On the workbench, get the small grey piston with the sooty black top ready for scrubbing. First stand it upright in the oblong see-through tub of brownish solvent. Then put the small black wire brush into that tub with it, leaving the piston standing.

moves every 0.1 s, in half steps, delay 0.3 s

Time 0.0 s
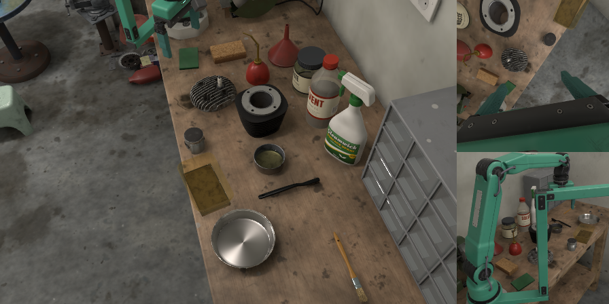C554 R462667461500600500449500414110

hold
R501510496500508500500
R501524487500522500494
R500546475500544500500
R500564465500564500496
R500580457500578500500
R502590454500588500496
R503594452500592500500
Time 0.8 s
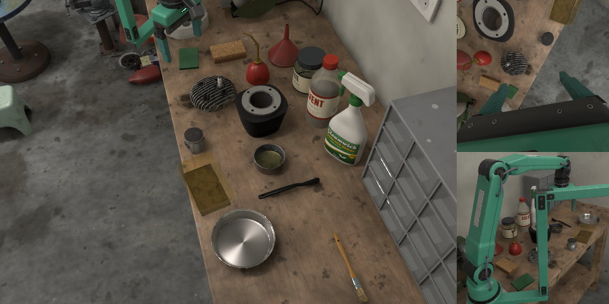C554 R462672459500600500436500423100

R503594450500594500497
R502594448500594500500
R502594448498592500496
R503594450498592500500
R503592452498590500497
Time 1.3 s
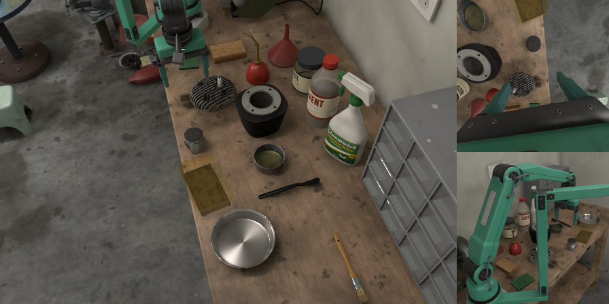C554 R462691449500600501403500476093

R502586456500584500500
R503576460500574500500
R502560467500560500500
R502546475498546500500
R500532484498530500500
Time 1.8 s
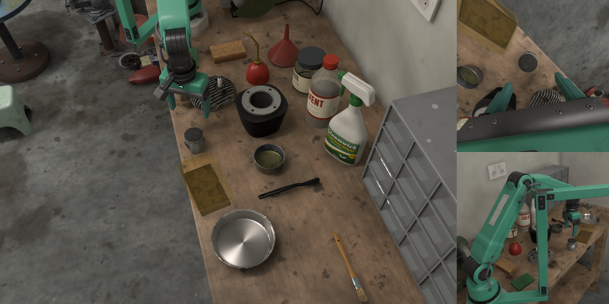C554 R463710439500600500408500539086

hold
R499506496500506500500
R500500498500502500500
R500500500
hold
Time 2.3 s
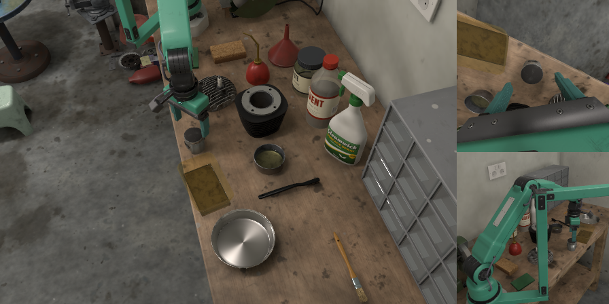C554 R463718435500600500421500562086

R500504500
R500520500
R500540500
R498560499
R498568499
R498562499
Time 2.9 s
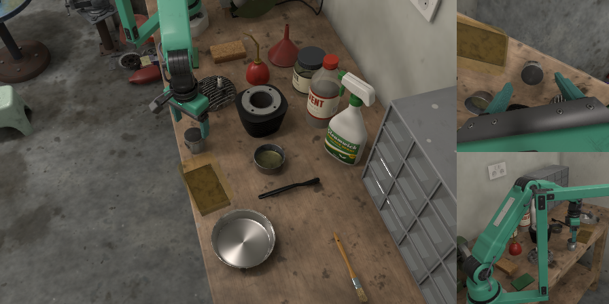C554 R463719435500600500422500562086

R498548500
R500530500
R500518500
hold
hold
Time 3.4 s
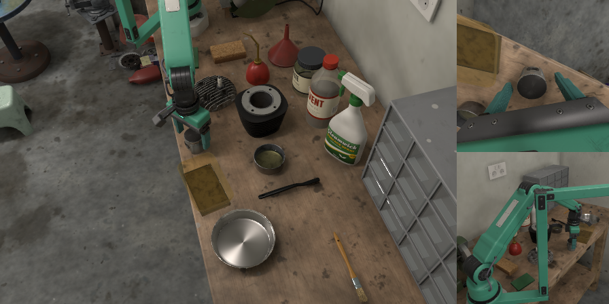C554 R462731435500600500422500562086

R500500498500502500460
R500500500500502500460
R500498500500500500460
R500500500500500500460
R500498500500500500490
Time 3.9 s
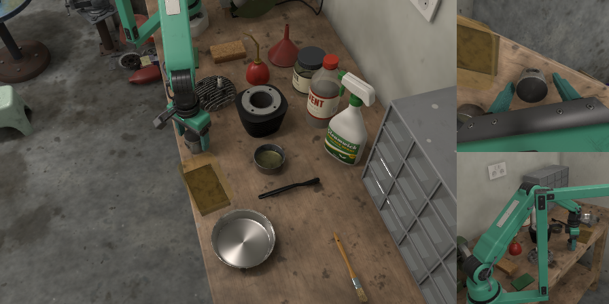C554 R462733434500600500422500562067

R500498500500500500490
R500498500500500500490
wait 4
R500480498
R501458496
R502428483498500500500
R506412466496500499500
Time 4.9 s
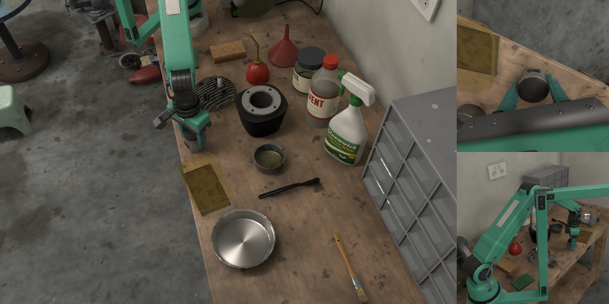C554 R462732435500600500422500562053

R512412436494500499500
R516426412492498500500
R516452404492498500500
R516474404491498498500
R516486410491500498500
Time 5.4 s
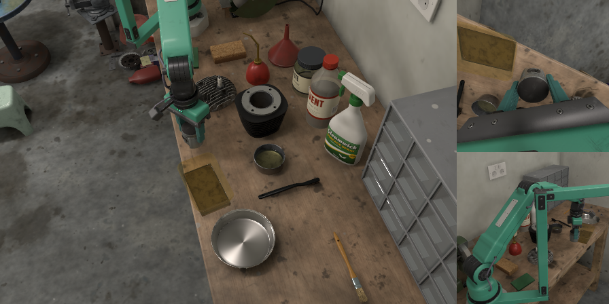C554 R463718427500600498422502562053

R514494421491500498500
R513498431492500500500
R509504444494500499500
R507514459
R504516472496500499500
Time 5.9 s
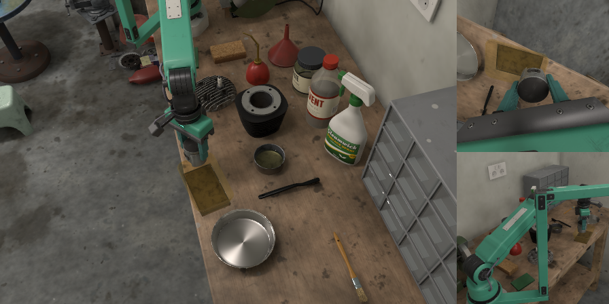C554 R467713409501600493421505562053

R503512485
hold
hold
R500500500
hold
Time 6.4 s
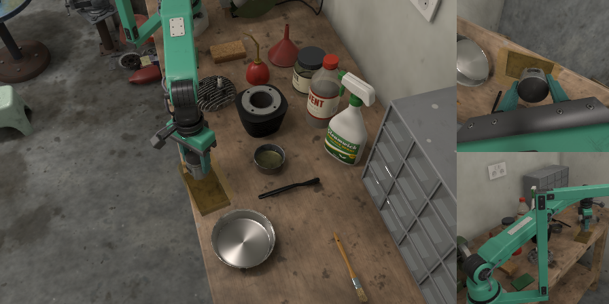C554 R468715402501599490421507561053

hold
R500520500
R500544500
R500566500502500500500
R500574500
R500564500
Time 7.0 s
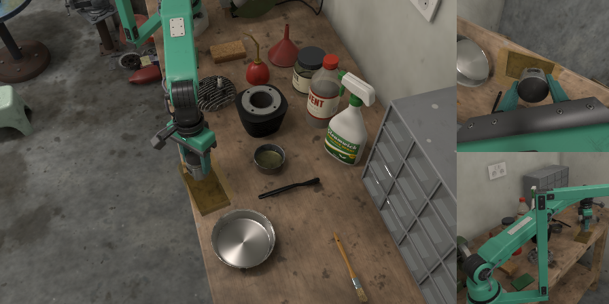C554 R468716402501599489421508561053

R500546500
R500528500
R500514500
R500506500500498500500
R500502500500498500512
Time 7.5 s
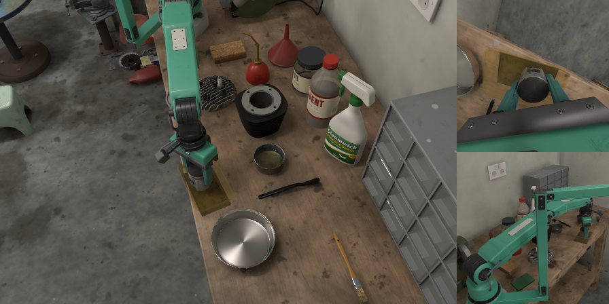C554 R468729402501600490421507562053

R500502500
hold
hold
hold
hold
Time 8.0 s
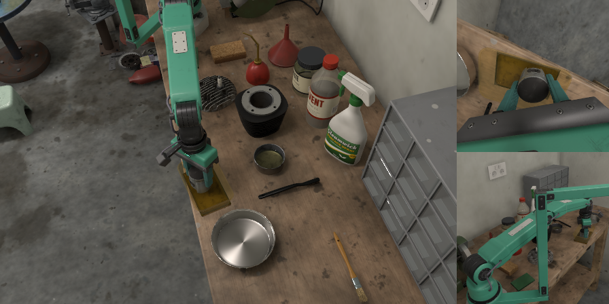C554 R468731402501600490421507561053

R500480502
R502458501500502500497
R513428503498506499500
R530412503495510497491
R558412501490520494500
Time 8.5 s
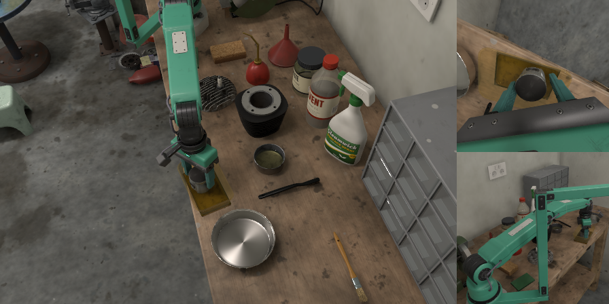C554 R468731402501600490421507561065

R585428496486528491491
R609456493481536488500
R621480490479540482492
R629496488479542480500
R631504488480542476492
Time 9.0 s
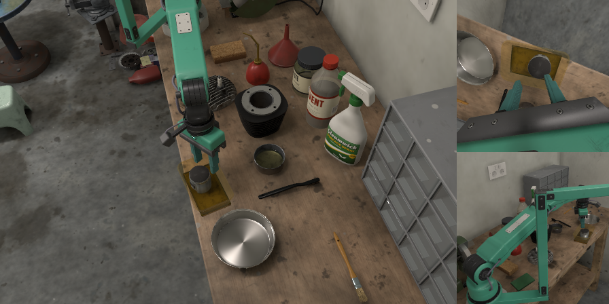C554 R476715402503599485428512568046

R626512487481544474500
R618522486485544473500
R596538488490544474500
R570550490494540477500
R541552490498532482500
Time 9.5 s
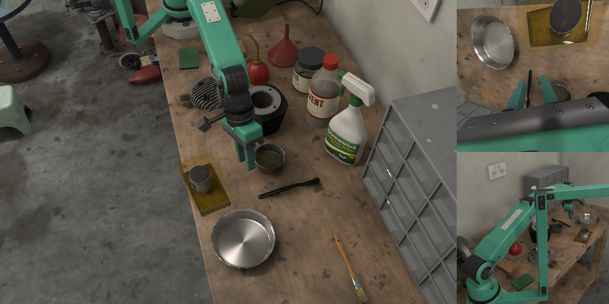C554 R502713399510595469454531583030

R519546493501524487497
R509530496501514494497
hold
hold
hold
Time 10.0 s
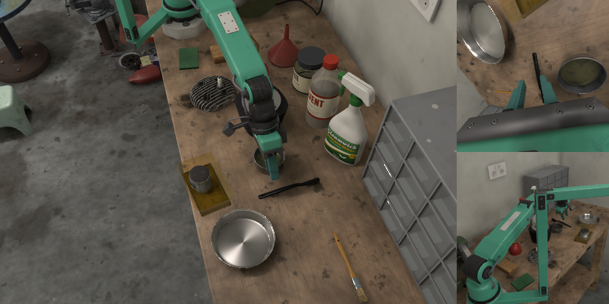C554 R515722397515591462482540590028

hold
hold
R501520496500500500494
R504538493
R507558488
R509562488498498500500
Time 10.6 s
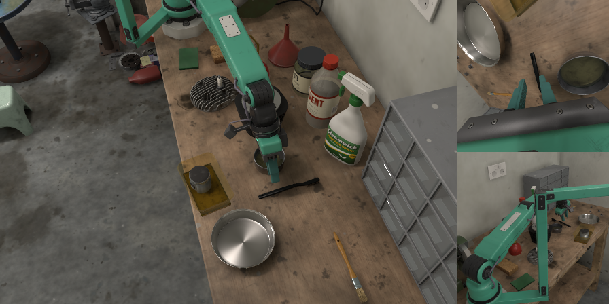C554 R516724397515591462485540591027

R508556490
R506540492
R503524495
R501514496
hold
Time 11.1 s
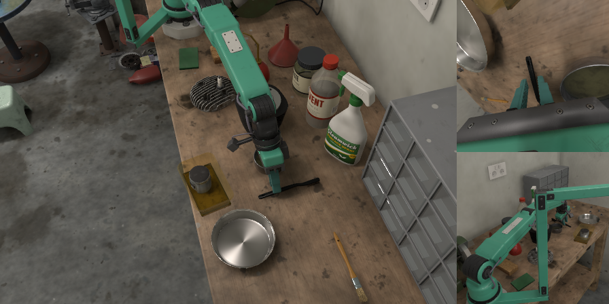C554 R517735395515591462485540590021

hold
hold
R500502500500500500479
hold
hold
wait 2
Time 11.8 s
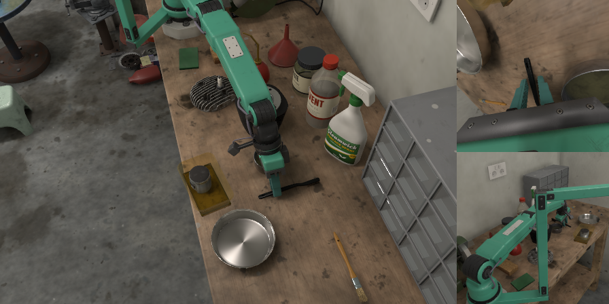C554 R517737394515591462485540590021

hold
hold
R500500500
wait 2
R499478502
R497452505500498500500
R489418505497488507500
R479398505497474513500
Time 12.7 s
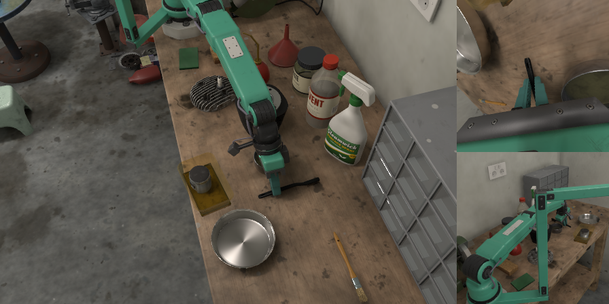C554 R517737394515591462484540590010

R464398502493452522500
R451412499489432531500
R441434495488418538500
R438452492487412542500
R440468490489412542500
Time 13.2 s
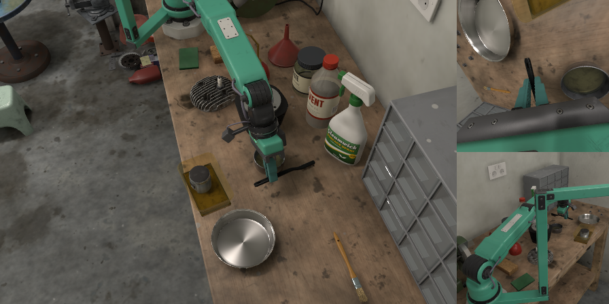C554 R513720395514591462466541584010

R440478488489410542500
R440484488489410542500
R440488488489410542500
R440490488491412541500
R441492487491414539500
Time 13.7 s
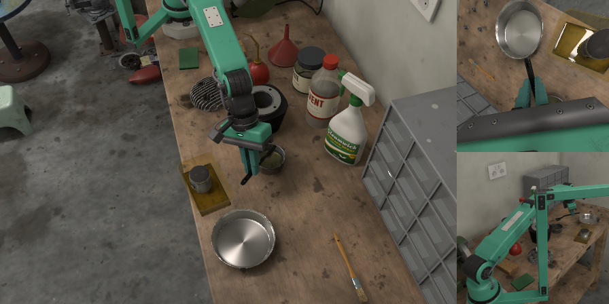C554 R501712393511592462414528542010

R448492488492422537500
R455494490493432532500
R463494492496446526500
R472496494496460519500
R483498496498474511500
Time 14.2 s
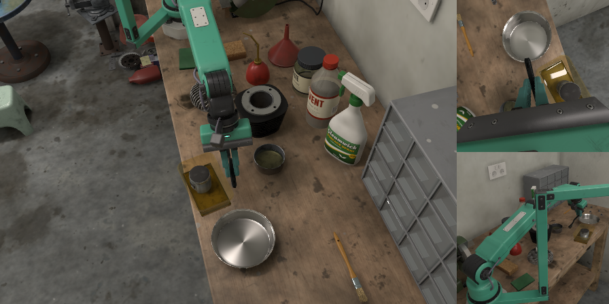C554 R489710391509592462402502483010

hold
R496500499499496502500
hold
R500498500500500500500
hold
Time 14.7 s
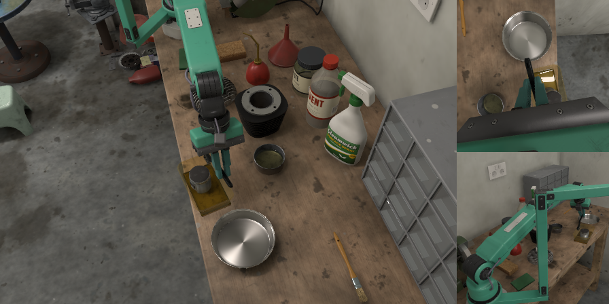C554 R485709390508592462409492460010

hold
hold
hold
R503514497502502500507
R507530494501504498500
R507548494504504499500
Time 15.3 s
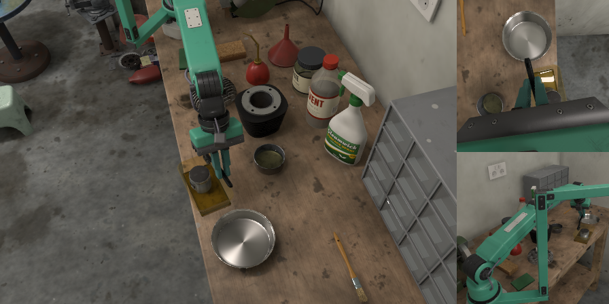C554 R485709390508592462409491460010

R503556495
R500560498504502501507
R498560500504502501500
R498550500
R498534500
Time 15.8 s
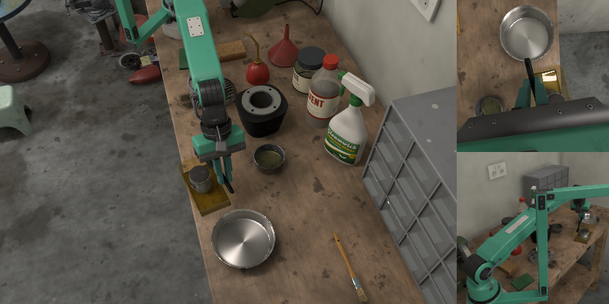C554 R486715389508593464408493462010

R498522500502500500500
R500512500
R500506500
hold
R500502500
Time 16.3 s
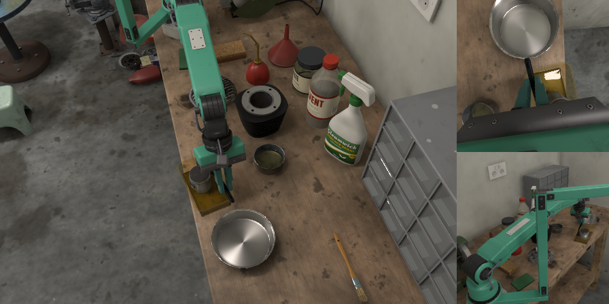C554 R485725389507594465408493462010

hold
hold
hold
R500500500500500500512
hold
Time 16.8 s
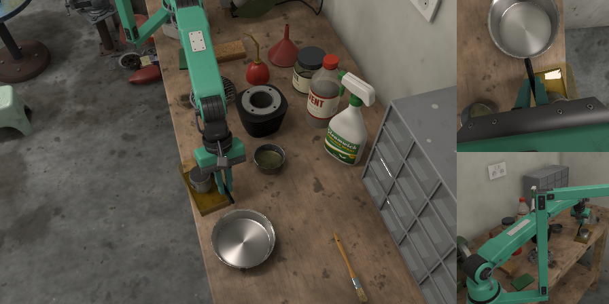C554 R485725389507594466408493462010

hold
hold
R499488504
R498468511
R495436515500500500512
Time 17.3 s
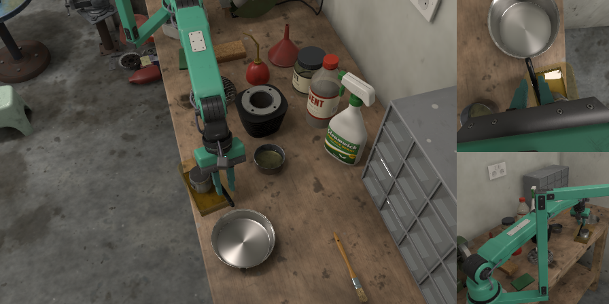C554 R485726389507594466408493462022

R496406519
R496388519500500500522
R496386517
R497400513500500500506
R498420509
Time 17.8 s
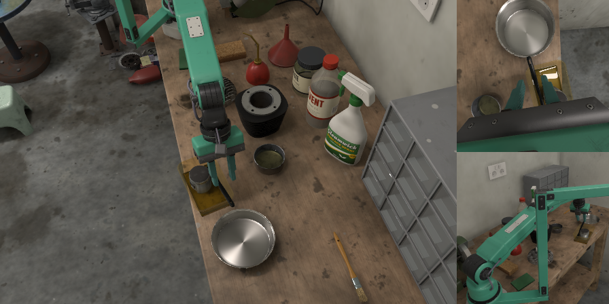C554 R485715391507594466408493462043

R499444506
hold
hold
R500498500
hold
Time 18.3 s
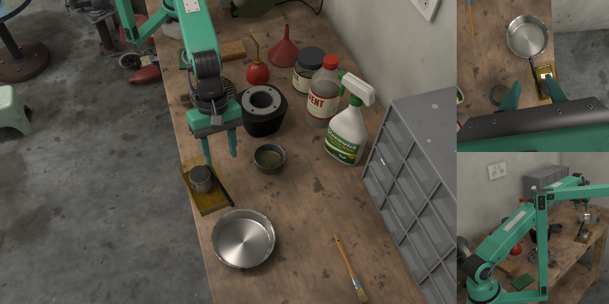C554 R484697394507594466408493462050

hold
hold
hold
hold
hold
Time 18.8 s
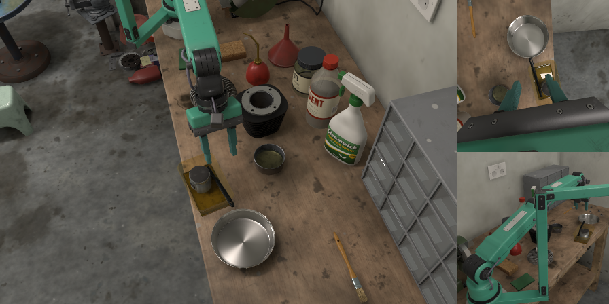C554 R484696394507594466408493462050

hold
hold
hold
hold
hold
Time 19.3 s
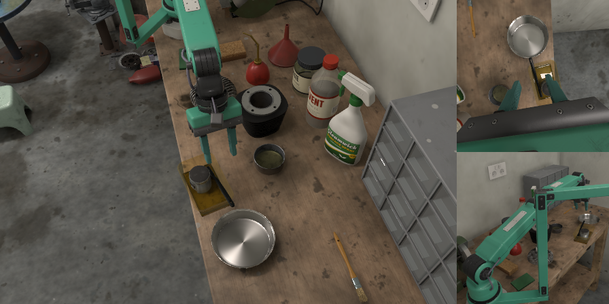C554 R484696394507594466408493462050

done
